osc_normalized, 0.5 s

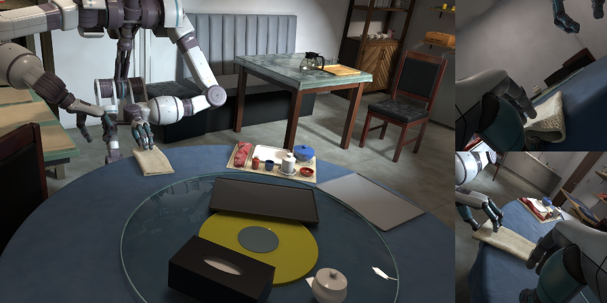R 629 -306 150, 3 14 -99, 20 97 15, 36, tips 21 30 153, 30 86 154, 6 86 154. L 519 -77 16, 72 2 -70, -70 -3 -72, 34, tips 22 -29 153, 30 -84 154, 6 -84 154. Base. Camera 2048 -608 794, -76 48 -43, 49 86 9

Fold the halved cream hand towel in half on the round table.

[0.000, 0.000, 0.000, 0.000, 0.000, 0.000, 0.39, 0.000, 0.000, 0.000, 0.000, 0.000, 0.000, 0.000, 0.000, 0.000, -0.023, 0.003, 0.026, 0.000, 0.000, 0.000, 0.67, -0.002, -0.034, 0.001, 0.000, 0.039, 0.000, 0.000, 0.043, 0.000, 0.000, 0.000, 0.000]
